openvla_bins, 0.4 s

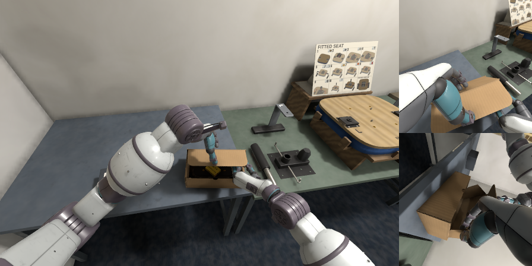R 186 133 738, 12 -48 87, -99 -13 6, 0, tips 22 44 152, 32 63 154, 6 67 154. L 57 74 678, 34 77 54, -2 58 -81, 71, tips 21 -12 153, 34 -103 155, 9 -104 154. Base. Head 5 44. Camera 740, 0 -72 -69

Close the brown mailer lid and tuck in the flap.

128 137 112 128 126 123 9 128 124 128 129 133 129 128 131 128 128 128 128 128 128 128 149 128 128 128 128 128 128 128 128 128 128 128 128 128 128
